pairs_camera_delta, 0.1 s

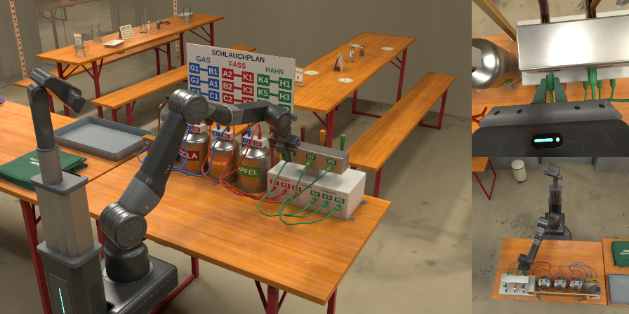R 206 4 2052, 23 65 72, 85 22 -47, 14. Base. Camera 1099, -1 -90 -43

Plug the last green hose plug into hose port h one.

position x=+5 y=-4 z=+7 rotation rx=+0.9 ry=+0.3 rz=-0.3 grip=-14 | base forward=+0 left=+0 turn_left=+0.0
